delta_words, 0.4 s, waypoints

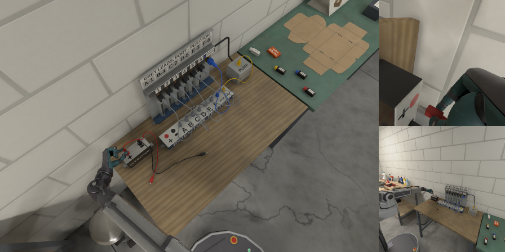R -334 1026 353, 66 40 64, -72 9 69, 0, tips 16 35 122, 16 59 122, 7 33 70, -8 29 64, -17 31 56. Base. Camera 1949, -2 90 43, 100 2 0

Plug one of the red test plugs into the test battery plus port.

R left 1 down 8 near 1 tipaway 2 tipleft 1 open 1t501510497i501492498m500500500r500500499l500500501 B500500500
